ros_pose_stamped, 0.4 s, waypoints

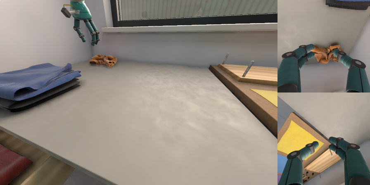R 431 -195 1015, 23 -1 -97, 71 69 16, 27, tips 0 -23 145, 12 21 147, -12 21 147. L 658 411 958, 25 15 -96, 10 98 18, 49, tips 0 34 145, 12 -33 147, -12 -33 147. Base. Head 14 32. Camera 189 22 979, 83 21 -52, 25 -97 0
right_pose: {position: {x: 0.4310, y: -0.1954, z: 1.0147}, orientation: {x: 0.391, y: 0.913, z: 0.040, w: 0.108}}
right_gripper: {position: 0.0266}
right_thumb: {thumb_x: 0.0000, thumb_y: -0.0225, thumb_z: 0.1455}
right_index: {index_x: 0.0115, index_y: 0.0213, index_z: 0.1466}
right_middle: {middle_x: -0.0115, middle_y: 0.0211, middle_z: 0.1468}
left_pose: {position: {x: 0.6581, y: 0.4107, z: 0.9583}, orientation: {x: 0.063, y: 0.987, z: 0.083, w: 0.122}}
left_gripper: {position: 0.0494}
left_thumb: {thumb_x: 0.0000, thumb_y: 0.0336, thumb_z: 0.1451}
left_index: {index_x: 0.0115, index_y: -0.0329, index_z: 0.1465}
left_middle: {middle_x: -0.0115, middle_y: -0.0328, middle_z: 0.1466}
base: {forward: 0.0000, left: 0.0000, turn_left: 0.000}
head: {pan: 0.250, tilt: 0.550}

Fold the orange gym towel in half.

right_pose: {position: {x: 0.4310, y: -0.1956, z: 1.0145}, orientation: {x: 0.391, y: 0.913, z: 0.040, w: 0.108}}
right_gripper: {position: 0.0268}
right_thumb: {thumb_x: 0.0000, thumb_y: -0.0229, thumb_z: 0.1463}
right_index: {index_x: 0.0115, index_y: 0.0211, index_z: 0.1466}
right_middle: {middle_x: -0.0115, middle_y: 0.0211, middle_z: 0.1469}
left_pose: {position: {x: 0.6939, y: 0.4416, z: 0.9514}, orientation: {x: -0.004, y: 0.989, z: 0.079, w: 0.125}}
left_gripper: {position: 0.0496}
left_thumb: {thumb_x: 0.0000, thumb_y: 0.0337, thumb_z: 0.1451}
left_index: {index_x: 0.0115, index_y: -0.0334, index_z: 0.1464}
left_middle: {middle_x: -0.0115, middle_y: -0.0335, middle_z: 0.1465}
base: {forward: -0.0001, left: 0.0000, turn_left: 0.000}
head: {pan: 0.252, tilt: 0.549}
